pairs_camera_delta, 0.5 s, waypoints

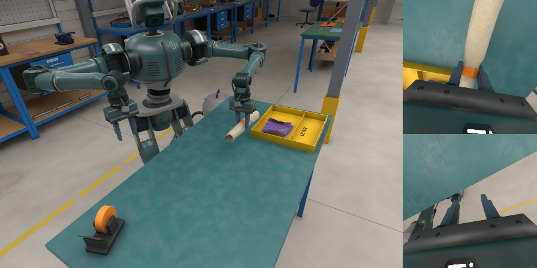R -281 0 948, 5 85 52, -73 39 -56, 50. L 190 -44 1146, 9 86 50, -82 -22 54, 31. Base. Camera 693, -5 -85 -53

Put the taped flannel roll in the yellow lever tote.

R: position x=+0 y=+0 z=+0 | L: position x=+183 y=-29 z=+22 rotation rx=-3.2 ry=+1.7 rz=-5.3 grip=-6 | base forward=+0 left=+0 turn_left=+0.0
